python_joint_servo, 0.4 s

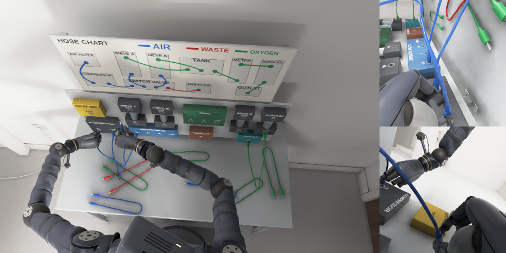R joints 54 0 -62 93 30 -39 -60, 558 237 334, 88 38 -27, -40 92 0, 1, tips 15 36 124, 15 60 126, 7 45 63, -10 43 56, -22 42 51. L joints 31 59 -39 65 132 -50 -150, 607 427 103, 79 -6 -61, 7 100 0, 2, tips 15 -33 124, 16 -55 126, 7 -45 62, -10 -43 56, -22 -42 51. Torso joints 816. Base. Camera 83 -102 1442, 42 4 -91, 8 -100 -1
right.servo_j([0.947, -0.005, -1.076, 1.626, 0.521, -0.689, -1.048])
right.gripper.move(0.001)
right.move_thumb(0.015, 0.036, 0.124)
right.move_index(0.015, 0.060, 0.126)
right.move_middle(0.007, 0.045, 0.063)
right.move_ring(-0.010, 0.043, 0.056)
right.move_little(-0.022, 0.042, 0.051)
left.servo_j([0.534, 1.033, -0.684, 1.135, 2.297, -0.872, -2.613])
left.gripper.move(0.002)
left.move_thumb(0.015, -0.033, 0.124)
left.move_index(0.016, -0.055, 0.126)
left.move_middle(0.007, -0.045, 0.062)
left.move_ring(-0.010, -0.043, 0.056)
left.move_little(-0.022, -0.042, 0.051)
torso.move(0.816)
base.move(0.000, 0.000, 0.000)

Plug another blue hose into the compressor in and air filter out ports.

right.servo_j([0.948, -0.005, -1.076, 1.624, 0.524, -0.688, -1.049])
right.gripper.move(0.000)
right.move_thumb(0.016, 0.051, 0.118)
right.move_index(0.018, 0.042, 0.120)
right.move_ring(-0.011, 0.044, 0.055)
right.move_little(-0.021, 0.042, 0.051)
left.servo_j([0.537, 1.030, -0.684, 1.131, 2.295, -0.874, -2.614])
left.gripper.move(0.000)
left.move_thumb(0.019, -0.062, 0.112)
left.move_index(0.022, -0.024, 0.109)
left.move_ring(-0.011, -0.043, 0.056)
